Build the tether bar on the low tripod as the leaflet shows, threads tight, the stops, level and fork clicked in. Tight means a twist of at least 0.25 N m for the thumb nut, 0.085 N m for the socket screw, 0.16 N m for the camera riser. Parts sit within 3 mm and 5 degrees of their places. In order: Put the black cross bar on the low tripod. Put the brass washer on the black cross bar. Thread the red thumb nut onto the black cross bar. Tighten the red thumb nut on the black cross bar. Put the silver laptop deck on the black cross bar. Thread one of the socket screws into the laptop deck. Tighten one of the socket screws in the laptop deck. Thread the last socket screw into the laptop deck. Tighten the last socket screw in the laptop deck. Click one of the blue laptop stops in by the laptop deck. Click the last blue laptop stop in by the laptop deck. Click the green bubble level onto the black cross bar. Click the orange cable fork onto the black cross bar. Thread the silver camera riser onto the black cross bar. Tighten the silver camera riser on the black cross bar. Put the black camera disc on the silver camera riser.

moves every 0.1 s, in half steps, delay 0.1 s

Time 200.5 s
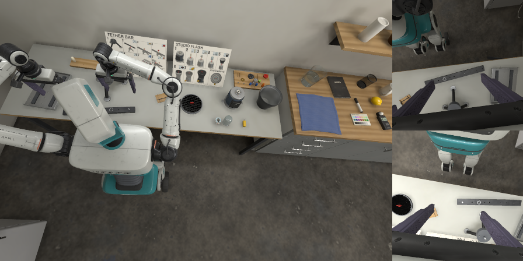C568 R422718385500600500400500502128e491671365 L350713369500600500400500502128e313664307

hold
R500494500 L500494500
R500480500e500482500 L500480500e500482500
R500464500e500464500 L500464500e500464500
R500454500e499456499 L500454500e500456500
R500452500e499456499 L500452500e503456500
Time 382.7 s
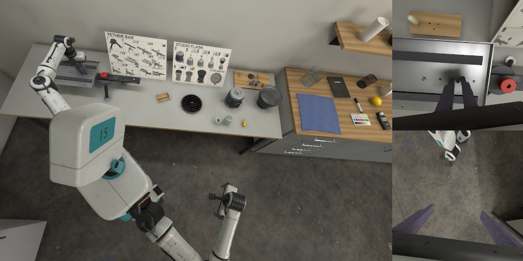C568 R559747245500600500535500594128e533703178 L337774449499600500599501517019e339702374

L500500500500414500500
L501500501500396500500
L500500500501392501500
L500500500501392501500
L500500500500392500500
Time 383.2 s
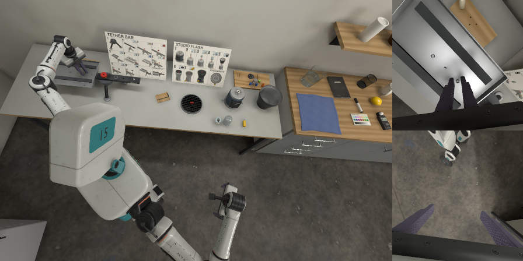C568 R559747245500600500535500594128e533703178 L337774449499600500553500585019e338702373

L500500500500392500500
L500500500500392500500
L501500499501392499500
L501500499501394499500
L499500499500394500500
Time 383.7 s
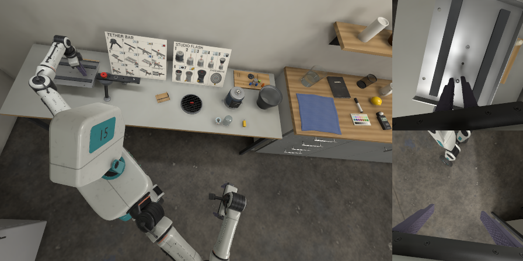C568 R559747245500600500535500594128e533703178 L337774448499600500445499584019e338701373

L500500500500392500500
L500500500500392500500
L500500500500392500500
L500500500500392500500e499508501
L500500500500394500500
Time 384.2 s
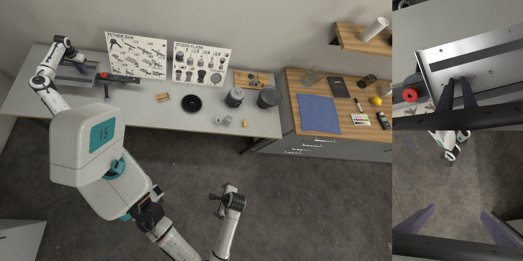C568 R559747245500600500535500594128e533703178 L337774449499600500400499496019e338702373

L500500500501394499500
L500500500501392499500
L500500500500392500500
L501500501500392500500
L500500500500392500500
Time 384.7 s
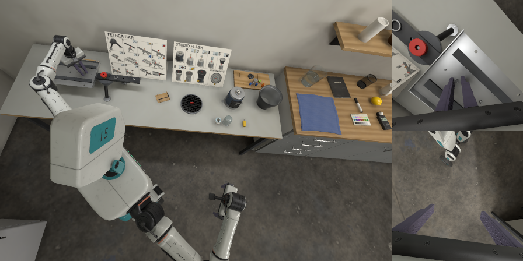C568 R559747245500600500535500594128e533703179 L337774449499600500452500412019e338702374

L500500500500394500500
L500500500500394500500
L500500500503392500500
L500500500503392500500
L500500500500392500500
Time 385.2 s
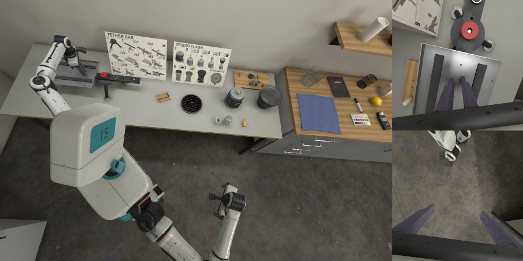C568 R559747245500600500535500594128e533703179 L337774449499600500541501409019e338702373

L500500500500392500500
L500500500500400500500
L500500500500440500500
L500500500500480500500
hold
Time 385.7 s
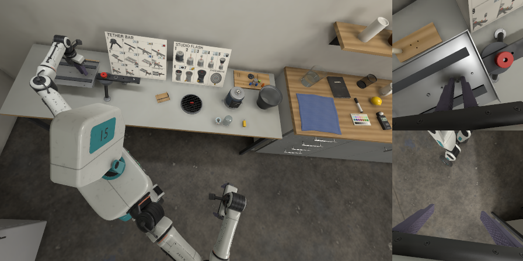C568 R559747245500600500535500594128e533703179 L337774449499600500593500464019e339702374

L500500500500500500481
hold
hold
hold
hold
hold
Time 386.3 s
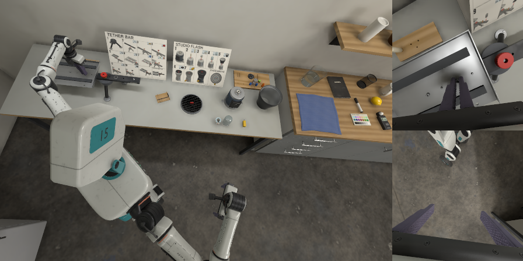C568 R559747245500600500535500594128e533703179 L337774448499600500594500465009e339702374

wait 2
L500500500500546500500
L500500500500592500500
L500500500500606500500
L500500500500606500500
L500500500500608500500
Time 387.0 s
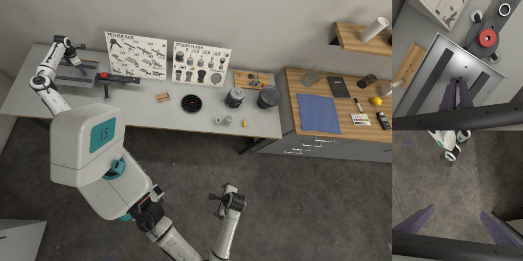C568 R559747245500600500535500594128e533703179 L337774449499600500553500415009e338702373

L500500500500608500500
L500500500500608500500
L501500499499608501500
L501500499499606501500
L501500499497606500500
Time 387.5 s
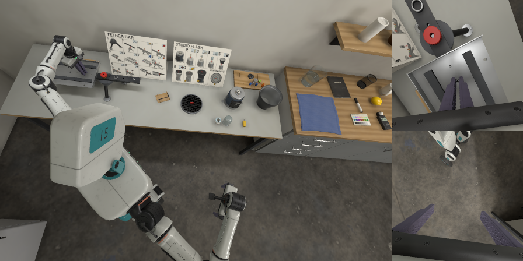C568 R559747245500600500535500594128e533703179 L337774449499600501446500416009e338701373

L500500497497608500500
L500500497499608501500
L500500497499608501500
L500500497497608500500
L500500497497608500500
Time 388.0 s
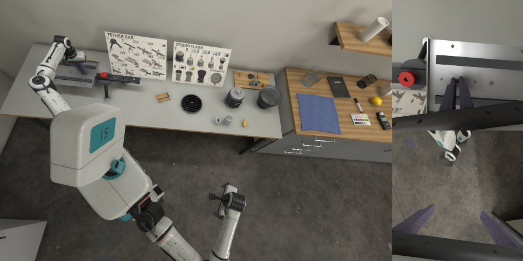C568 R559747245500600500535500594128e533703179 L337774449499600500400499503009e338702373

L499500499499606501500
L499500499500606500500
L499500499499608501500
L499502499499608501500
L499502499499608501500
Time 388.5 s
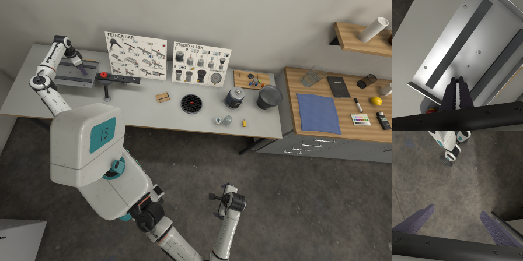C568 R559747245500600500535500594128e533703179 L337774449499600500451500587009e339702374

L499502499500608500500
L499502499500606500500
L499502499499606501500
L497502500499608501500
L497502500499608501500
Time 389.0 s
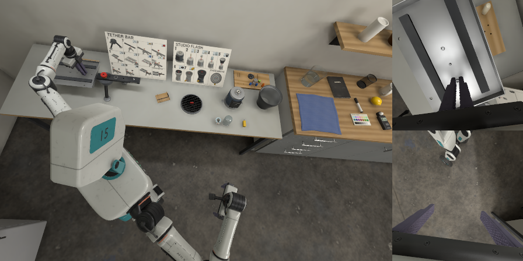C568 R559747245500600500535500594128e533703179 L337774449499600500540500592009e338702373

L497502500500608500500
L497502500500608500500
L499502501499600501510
L499502501499560501500
L499502501500520500500
